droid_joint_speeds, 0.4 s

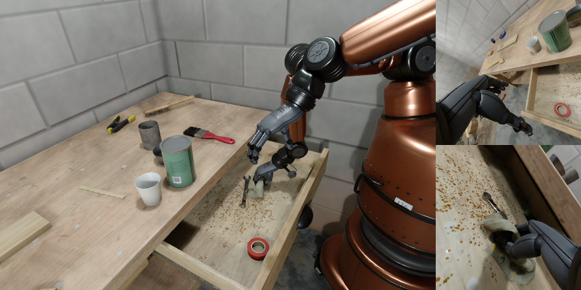R joints 7 76 -26 110 8 -46 11, 430 -308 16, 2 0 -100, 87 -50 2, 0, tips 18 46 99, 18 60 106, 4 54 106, -10 51 103. L joints -20 43 11 93 106 -40 -102, 559 -40 384, 0 0 -100, -100 0 0, 81, tips 13 10 103, 18 -89 104, 3 -89 105, -11 -90 102. Torso joints 121. Camera 809 395 718, -24 -81 -53, -94 32 -7

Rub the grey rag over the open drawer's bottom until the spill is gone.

[-0.29, 0.02, 0.04, -0.26, 0.35, 0.56, -0.12, 1.00, 0.000, 0.000, 0.000, 0.000, 0.000, 0.000, 0.000, 0.000, 0.000, 0.000, 0.000, 0.000, 0.00, 0.00, 0.00, 0.00, 0.00, 0.00, 0.00, 0.00, 0.000, 0.000, 0.000, 0.000, 0.000, 0.000, 0.000, 0.000, 0.000, 0.000, 0.000, 0.000, 0.000]
